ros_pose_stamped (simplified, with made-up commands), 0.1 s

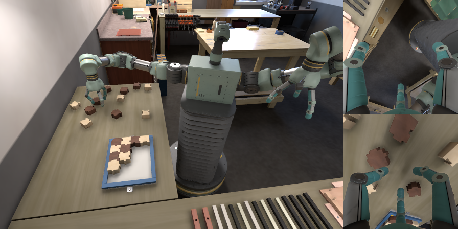R 233 -627 76, 0 1 -100, -33 94 1, 61, tips 0 -39 147, 33 19 147, -34 19 146. L 317 309 291, 0 0 -100, 0 -100 0, 142, tips 0 82 147, 71 -41 147, -71 -41 147. Base. Camera 982 -50 703, -75 -14 -64, -21 98 3
right_pose: {position: {x: 0.2325, y: -0.6266, z: 0.0758}, orientation: {x: 0.166, y: -0.986, z: -0.004, w: 0.000}}
right_gripper: {position: 0.0615}
right_thumb: {thumb_x: 0.0000, thumb_y: -0.0389, thumb_z: 0.1468}
right_index: {index_x: 0.0333, index_y: 0.0195, index_z: 0.1467}
right_middle: {middle_x: -0.0336, middle_y: 0.0193, middle_z: 0.1463}
left_pose: {position: {x: 0.3173, y: 0.3095, z: 0.2911}, orientation: {x: -1.000, y: 0.000, z: 0.001, w: 0.000}}
left_gripper: {position: 0.1421}
left_thumb: {thumb_x: 0.0000, thumb_y: 0.0820, thumb_z: 0.1466}
left_index: {index_x: 0.0711, index_y: -0.0411, index_z: 0.1465}
left_middle: {middle_x: -0.0711, middle_y: -0.0411, middle_z: 0.1465}
base: {forward: 0.0000, left: 0.0000, turn_left: 0.000}

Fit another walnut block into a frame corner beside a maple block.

right_pose: {position: {x: 0.1807, y: -0.6802, z: 0.0694}, orientation: {x: 0.166, y: -0.986, z: 0.000, w: 0.000}}
right_gripper: {position: 0.0618}
right_thumb: {thumb_x: 0.0000, thumb_y: -0.0387, thumb_z: 0.1469}
right_index: {index_x: 0.0341, index_y: 0.0191, index_z: 0.1467}
right_middle: {middle_x: -0.0340, middle_y: 0.0194, middle_z: 0.1464}
left_pose: {position: {x: 0.3173, y: 0.3096, z: 0.2910}, orientation: {x: -1.000, y: 0.000, z: 0.002, w: 0.000}}
